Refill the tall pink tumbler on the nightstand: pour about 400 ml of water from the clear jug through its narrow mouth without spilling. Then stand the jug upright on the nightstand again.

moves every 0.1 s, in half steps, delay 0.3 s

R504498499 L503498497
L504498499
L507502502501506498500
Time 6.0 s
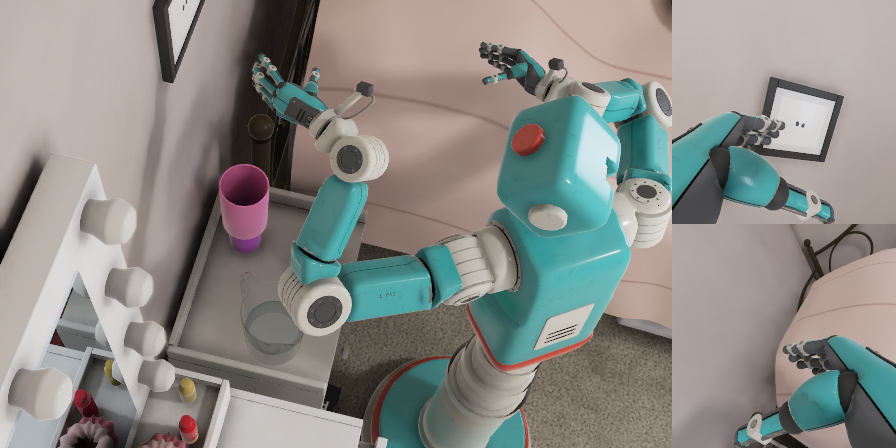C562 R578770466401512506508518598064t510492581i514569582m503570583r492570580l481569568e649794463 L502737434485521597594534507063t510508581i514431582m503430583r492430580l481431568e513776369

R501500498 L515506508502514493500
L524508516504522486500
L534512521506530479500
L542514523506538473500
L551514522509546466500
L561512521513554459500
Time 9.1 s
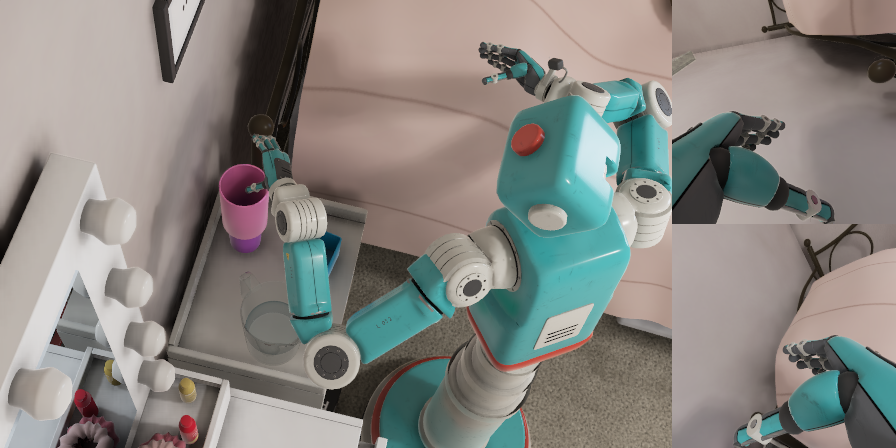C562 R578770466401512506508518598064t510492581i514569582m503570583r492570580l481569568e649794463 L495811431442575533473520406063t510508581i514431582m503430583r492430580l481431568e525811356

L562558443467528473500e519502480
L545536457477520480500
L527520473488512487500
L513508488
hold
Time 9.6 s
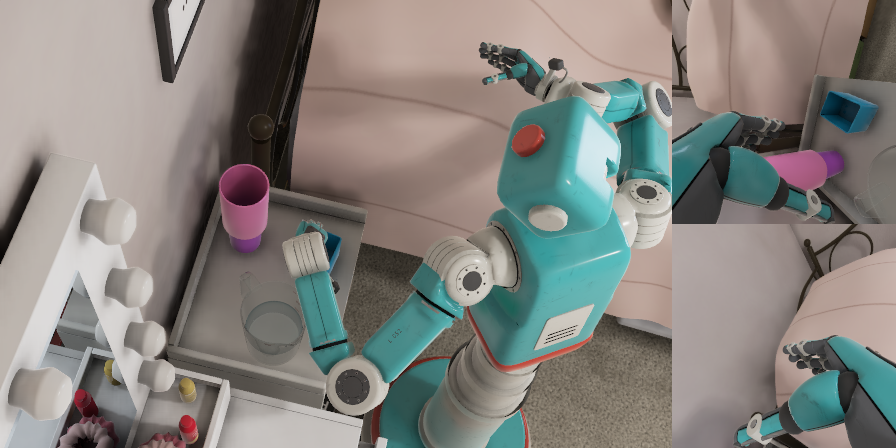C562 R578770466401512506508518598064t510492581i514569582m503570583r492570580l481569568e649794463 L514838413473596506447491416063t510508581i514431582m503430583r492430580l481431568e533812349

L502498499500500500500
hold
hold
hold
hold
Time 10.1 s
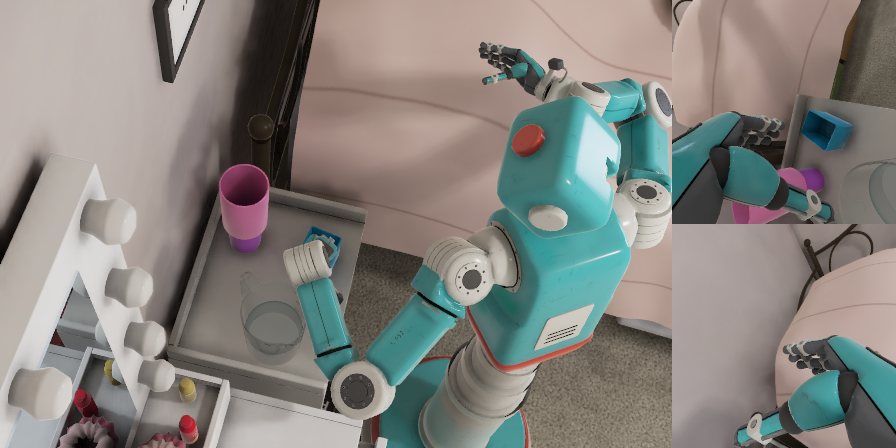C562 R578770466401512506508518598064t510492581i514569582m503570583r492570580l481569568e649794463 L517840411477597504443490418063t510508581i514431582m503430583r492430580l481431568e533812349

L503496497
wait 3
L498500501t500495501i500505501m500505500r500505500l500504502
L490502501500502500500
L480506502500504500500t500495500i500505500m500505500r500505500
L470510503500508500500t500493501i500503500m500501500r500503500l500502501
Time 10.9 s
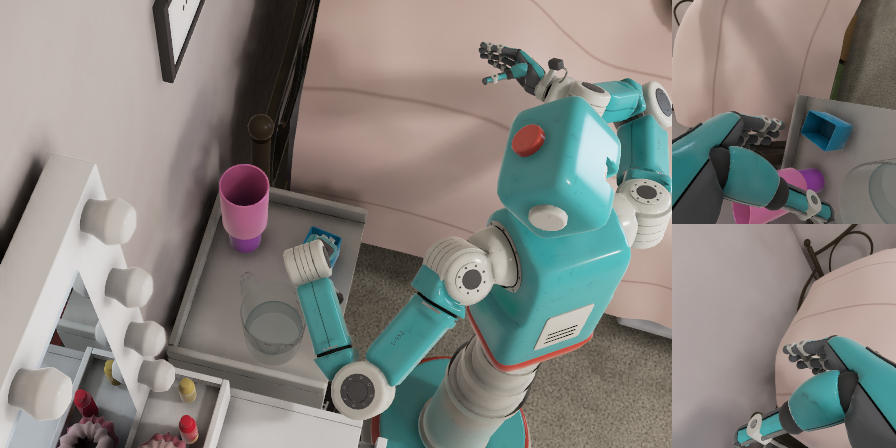C562 R578770466401512506508518598064t510492581i514569582m503570583r492570580l481569568e649794463 L517839410477597504443490418063t510507582i514432582m503431583r492431580l481432568e533812349

L459514504500510500500t501474499i500513501m500507500
L450520507500512500500t499500500i500500499m500501500
L442528509500516500500t500506499i500497499
L440534510501518502500m500498500
L446536508501518502500t500506499
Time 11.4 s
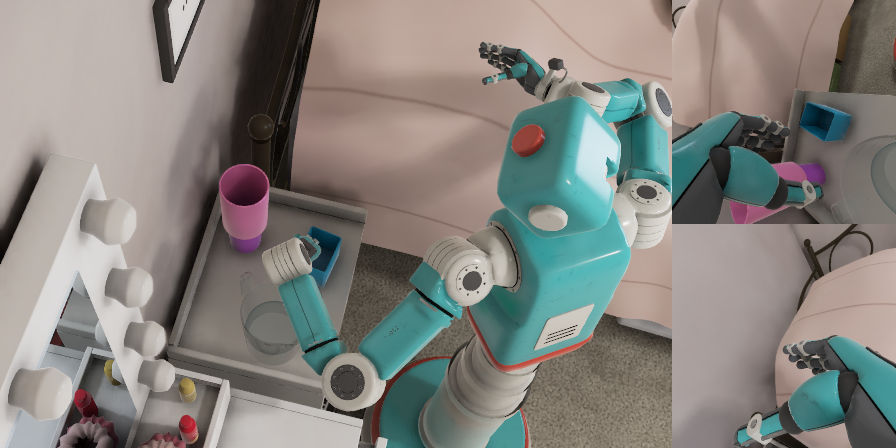C562 R578770466401512506508518598064t510492581i514569582m503570583r492570580l481569568e649794463 L507843412478597505438490423037t510488583i514443584m503439583r492436580l481436570e528811353

L456536507500518500500
L468536504500516500500
L476532503501514502500
L486528502501512502500
L492522500500510500500
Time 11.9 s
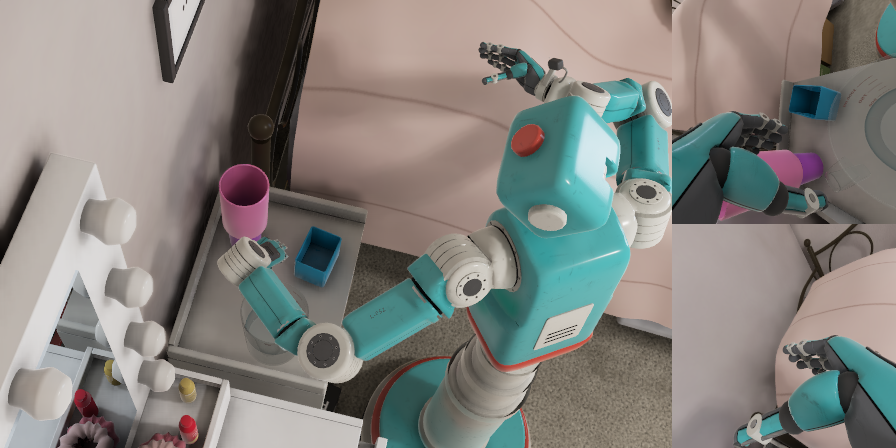C562 R578770466401512506508518598064t510492581i514569582m503570583r492570580l481569568e649794463 L494853414479597509426490434054t510501582i514437582m503437583r492436580l481436570e520809363

L498514499500506500500
L500508500
hold
hold
hold
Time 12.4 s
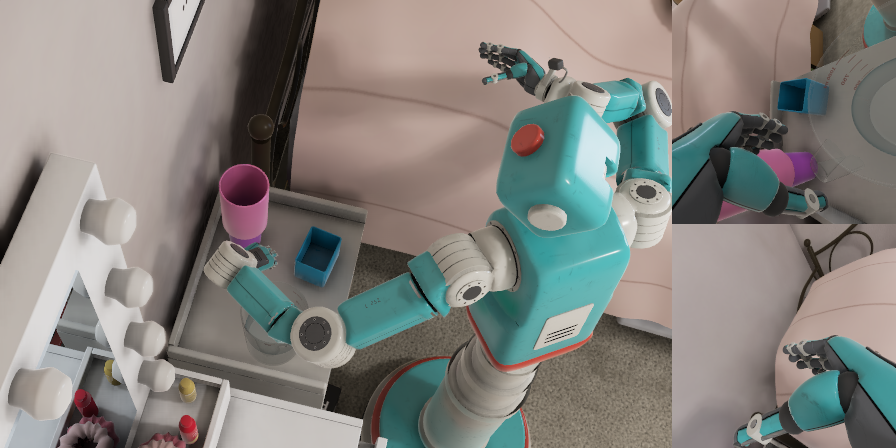C562 R578770466401512506508518598064t510492581i514569582m503570583r492570580l481569568e649794463 L491858415480597511421490439054t510501582i514437582m503437583r492436580l481436570e519810367

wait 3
L505498496
hold
hold
L502498499500502500500
hold
L502502499t500495500i500506500m500505500r500505500l500510502
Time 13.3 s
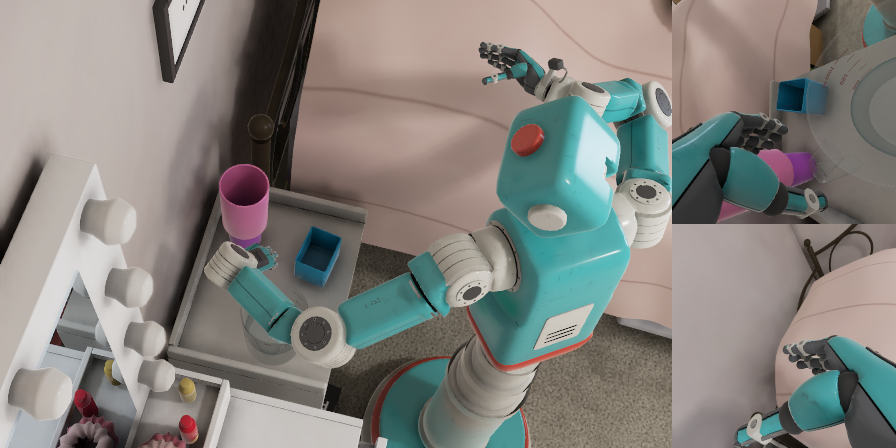C562 R578770466401512506508518598064t510492581i514569582m503570583r492570580l481569568e649794463 L491858415479597511421490439054t510501582i514437582m503437583r492436580l481436570e519810367

L502508499
L498518501t500495500i500506500m500505500r500505500l500509501
L496528501t500495500i500506500m500505500r500505500l500505500
L495532504t500495500i500506500m500505500r500505500l500505500
L495530504t500495500i500505500m500505500r500505500l500506500
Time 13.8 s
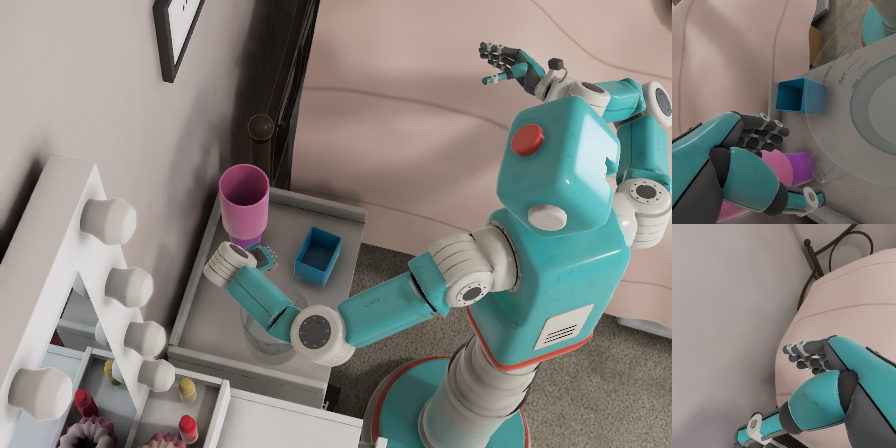C562 R578770466401512506508518598064t510492581i514569582m503570583r492570580l481569568e649794463 L491860415480597511421490440045t510497582i514442582m503441583r492441580l481445572e519812369

L496524501t500495500i500505500m500505500r500505500l500506500
L500516500t500495500i500505500m500505500r500505500l500505500
L502508499t500496500i500504500m500505500r500505500l500505500
L502502499t500496500i500504500m500505500r500505500l500505500
Lt500496500i500504500m500505500r500505500l501505500
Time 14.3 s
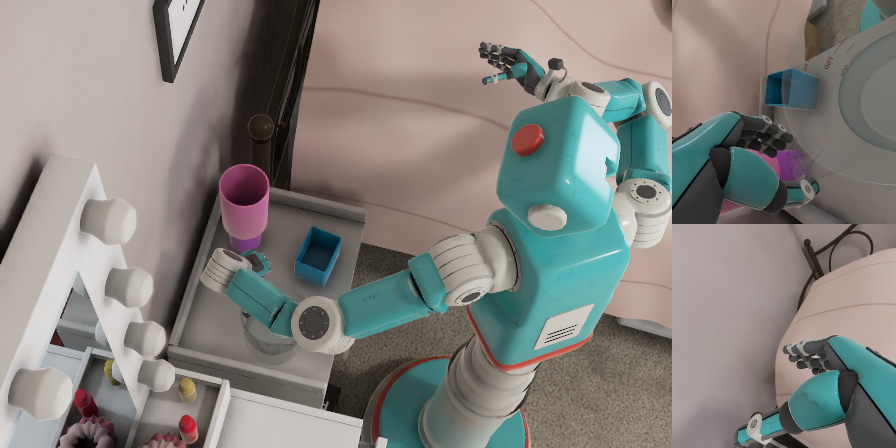C562 R578770466401512506508518598064t510492581i514569582m503570583r492570580l481569568e649794463 L489868416480597511421490440031t510490582i514450582m503449583r492448580l481454572e520815375

Lt500496500i500504500m500505500r500505500l501505500
Lt500495500i500504500m500505500r500505500l500505500
Lt500495500i500504500m500500499r500505500l500505500
Lt500500499i500504500m500499499r500505500l500504500
Lt500500499i500504500r500505500
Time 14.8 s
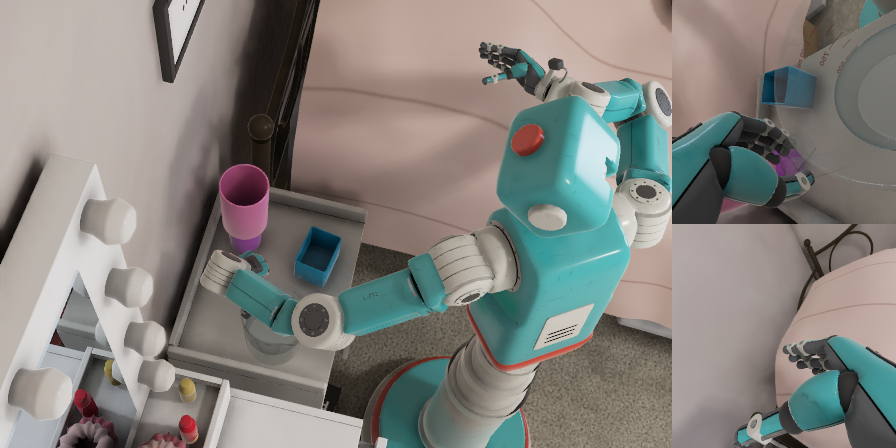C562 R578770466401512506508518598064t510492581i514569582m503570583r492570580l481569568e649794463 L489869416480597511421490440019t510484582i514456582m503455583r492456580l482461572e520815375

Lt500497500i500501500r500503500l500499500
Lt502476491i500509496m500506498r500501500l500495500
Lt506460475i499519490m500512496
Lt509456460i499525483m500515493r500502499
Lt507461467i498522486r502512495
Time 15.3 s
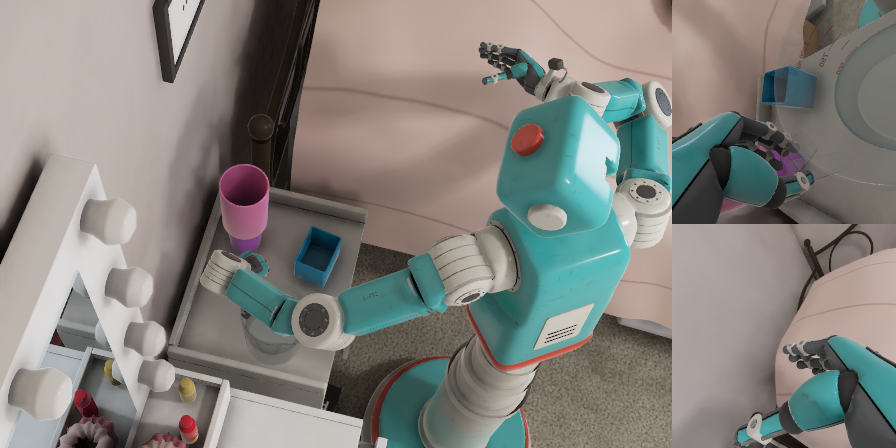C562 R578770466401512506508518598064t510492581i514569582m503570583r492570580l481569568e649794463 L489869416480597511421490440017t510485582i514460583m503455582r492461581l482465572e520815375

L501496498500496500500i499522487m501516493r502513494
L499496498498492501500t506463467i499522487m502515493r502512494
L497496497498490501500t503466473i499521488m502513495r502510496
L496496495499488502500t499475485i500518491m501507497r502505498
L494498495501484502500t499473481i500522487m500508496r502505498
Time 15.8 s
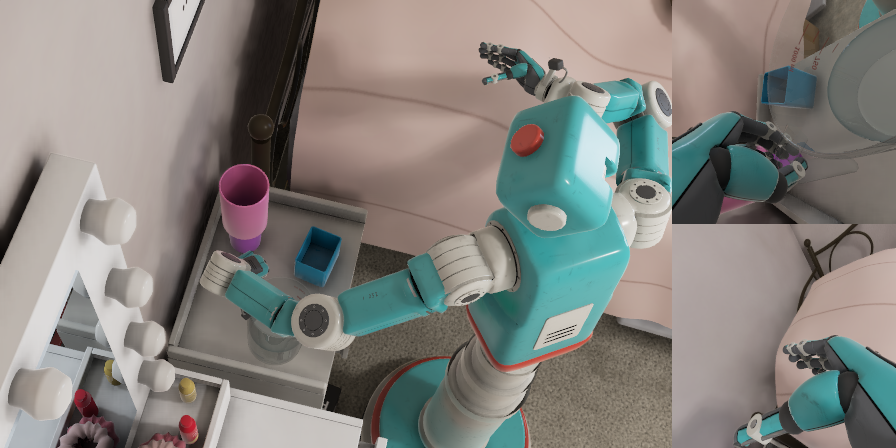C562 R578770466401512506508518598064t510492581i514569582m503570583r492570580l481569568e649794463 L489869416480597511422491438003t514474579i513463580m501459581r491463579l482461572e520815375

L494498494500480500500t500469476i500524485m500510495
L493498492498476501500t497473482i500520489m500508496r501505498
L491496490498474501500t496477487i500518491
L491496490498472501500t495478487
L491496490500468500500t496476486r501505498
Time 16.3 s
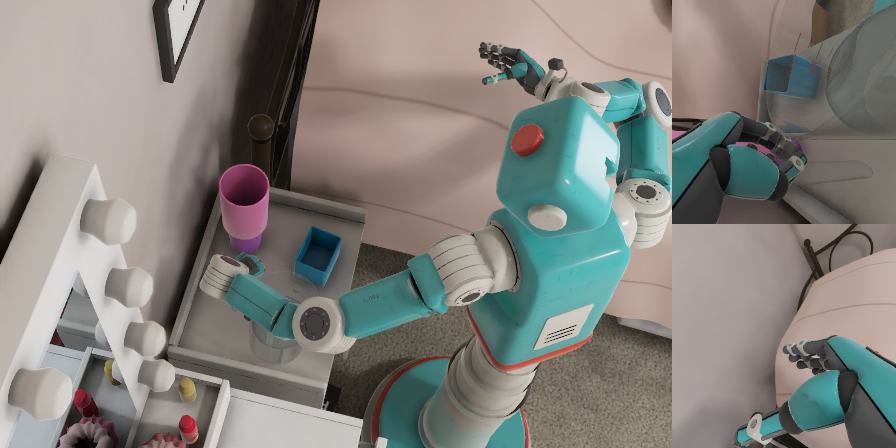C562 R578770466401512506508518598064t510492581i514569582m503570583r492570580l481569568e649794463 L487869415479597508431491428001t515473578i513463581m502460581r492465579l482461572e520815373

L492496488500466500500
L492496486500466500500
L493496485498466501500
L495496485498464501500i500517491r502507496
L495496485498464501500e502490480
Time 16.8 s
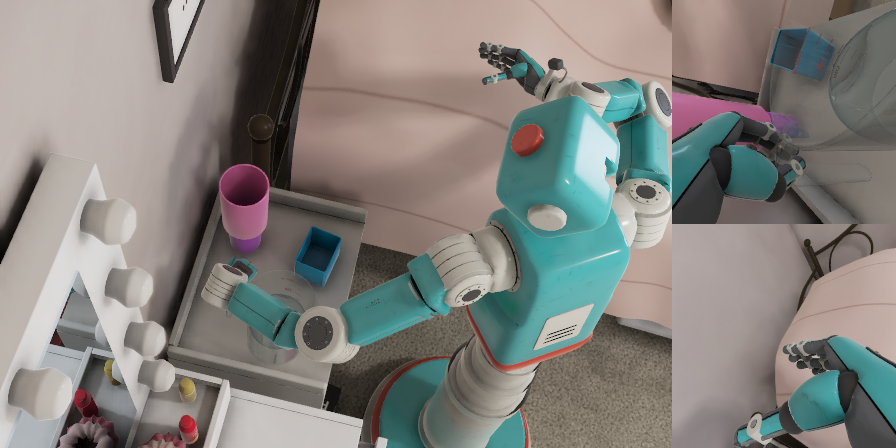C562 R578770466401512506508518598064t510492581i514569582m503570583r492570580l481569568e649794463 L483869413477597502453491412003t511474580i513463581m502459581r491463580l482461572e522815369

L497496484500466500500m501509495r502509495
L499496484500466500500
L501496483500466500500t499476486i500516492
L501498483498466499500
L503498482498466499500
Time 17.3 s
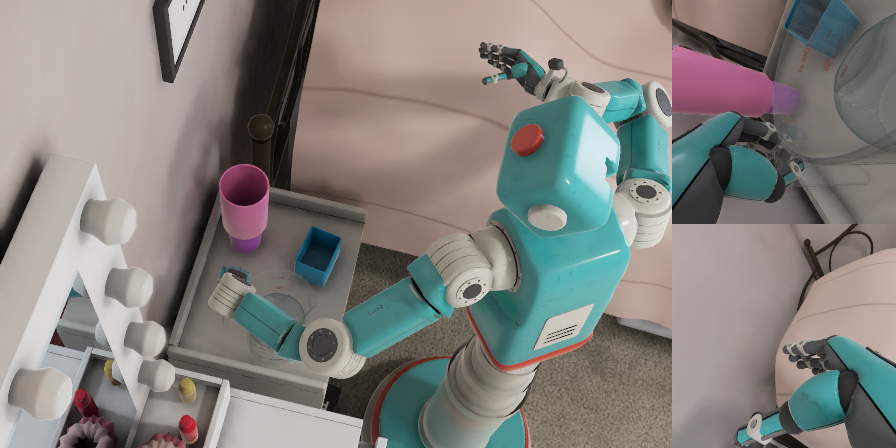C562 R578770466401512506508518598064t510492581i514569582m503570583r492570580l481569568e649794463 L482869409477597495482491402003t509474579i513463581m503459581r491462580l482461572e523814363

L505498482499466498500
L507496483500464500500t501477487
L507498483500464500500t502475485i500516491m500509495r503511495
L509498483499466498500t502477487i500515492
L510498484499466498500t502477488
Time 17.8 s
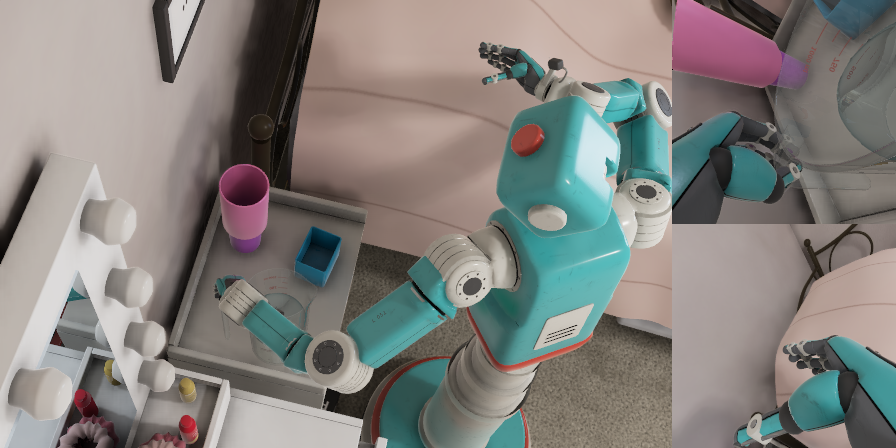C562 R578770466401512506508518598064t510492581i514569582m503570583r492570580l481569568e649794463 L482869404480597488513490401002t508474579i513464581m503460581r490462580l482461572e526813357

L512498486499464498500i500514493r501511494
L512496486499464498500
L514496485499466498500
L515498487499466498500t502478487i500516492
L517498487499464498500t503474482i500519489m500508495r502510495
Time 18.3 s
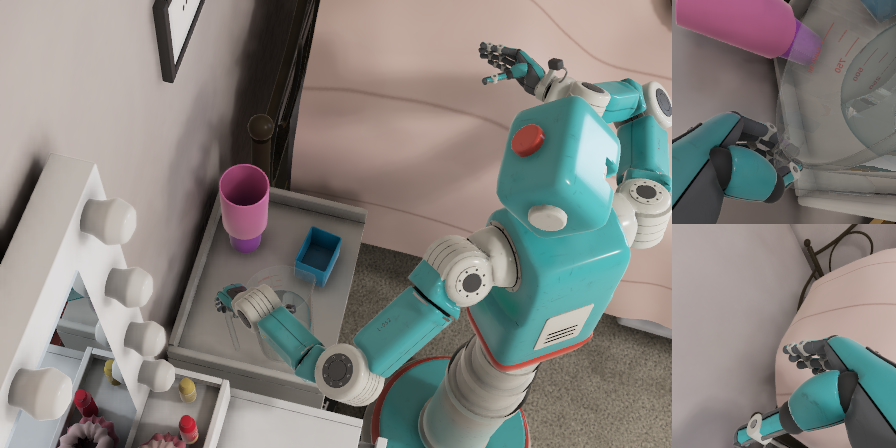C562 R578770466401512506508518598064t510492581i514569582m503570583r492570580l481569568e649794463 L484869400485597482543490410000t509473579i513464580m503461581r492462579l482461572e530815353

L517498488500464500500t505471478i500521486m500509494
L520498490500466500500t505471477i499522486m500510494r502510494
L520498490499466498500t505472478i499523485m501511494r502510495l500502500
L520498490499466498500
L522498491499466498500i499524484r502508496l500502500
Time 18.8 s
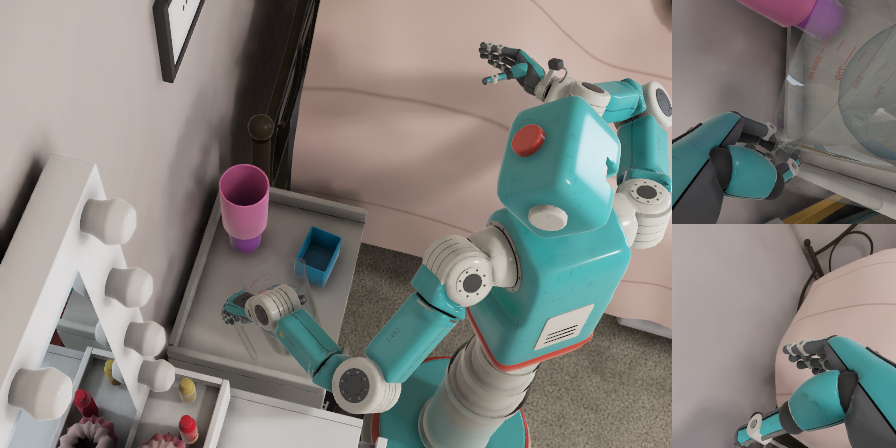C562 R578770466401512506508518598064t510492581i514569582m503570583r492570580l481569568e649794463 L487869397491597479568490428000t510469577i513464580m502463580r491464578l482461572e538820352

L524500495500466500500
L524500497500466500500m499505498r501508496l500501500
L524498497501466498500t503473478i498525483r500507497
L524498497501466498500t503472478m499506497l500501500
L523498499500470500500i498525482m500507495
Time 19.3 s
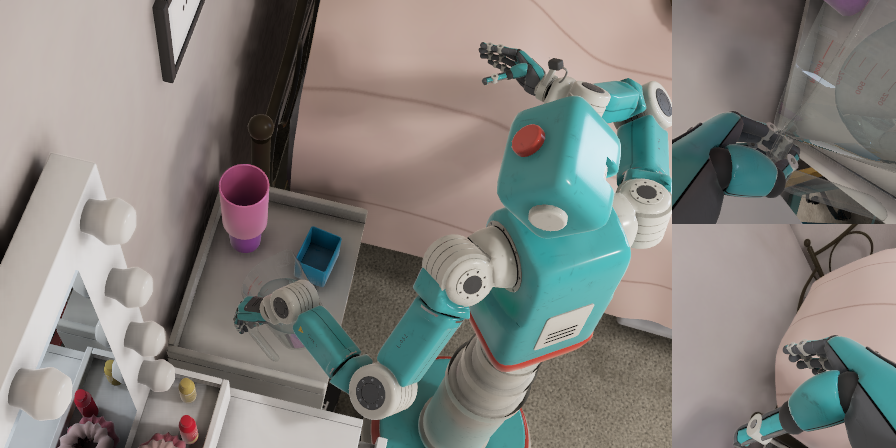C562 R578770466401512506508518598064t510492581i514569582m503570583r492570580l481569568e649794463 L493868395498597477587491452000t512468577i514465581m504467578r493464577l482463572e544826354

L521500500500474500500
L519500501501478498500i498526482m501508494l500501500
L517498501501480498500m499506497
L513498500500484500500t501478485i498523485m499503498r501506497
L511498501500488500500t500481489i498522487m500501500
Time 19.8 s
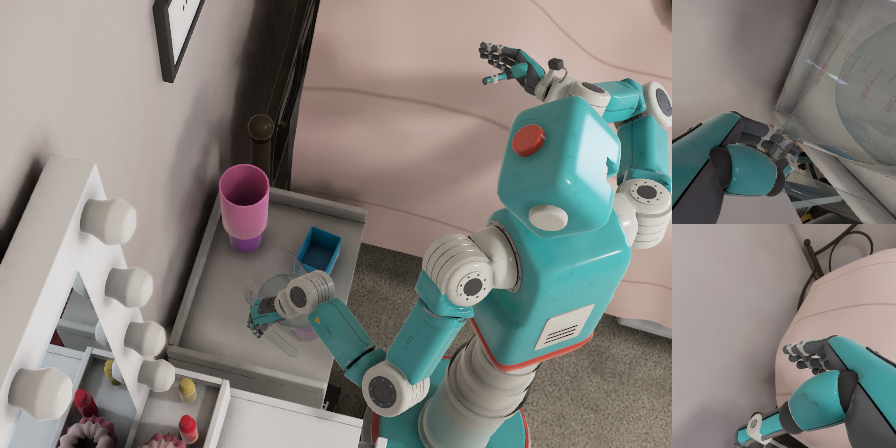C562 R578770466401512506508518598064t510492581i514569582m503570583r492570580l481569568e649794463 L498869395504597477597490477000t511467577i514464581m504467579r492464577l482464572e549830357

L508498500502492499500t500482490i498521488m500502499r501506498
L506498500t501482490i498520489r500505498
L504498499500498500500t501481489m500503497
Lt501480488m500504497
hold
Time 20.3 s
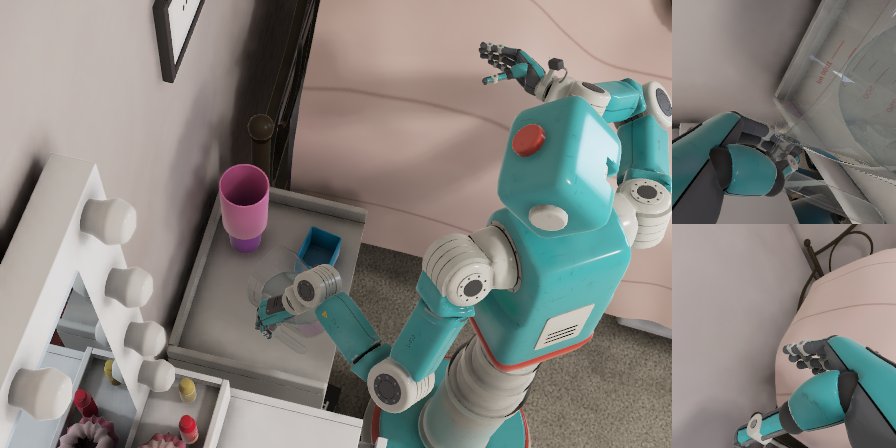C562 R578770466401512506508518598064t510492581i514569582m503570583r492570580l481569568e649794463 L501869395507597478599490489000t510469579i514465581m504467579r492463578l482465572e550832359

hold
Li498520488m499502499
hold
L500498500
hold
